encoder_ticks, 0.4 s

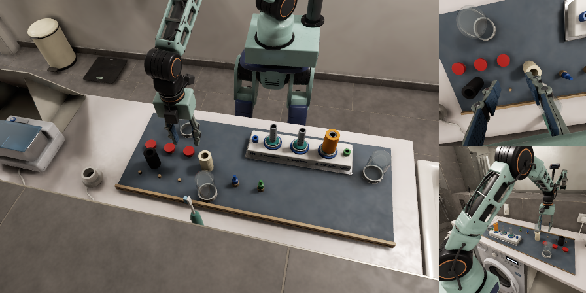R joints 39 37 25 83 -16 64 -12, 549 -209 150, 0 0 -100, -2 100 0, 55. Torso joints 419. Base. Camera 1085 81 914, -55 -19 -81, -20 97 -9
2486,2466,2331,2990,1866,2774,1908,55,419,0,0,2048

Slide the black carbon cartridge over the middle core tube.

2523,2577,2299,2808,1853,2835,1810,55,419,0,0,2048
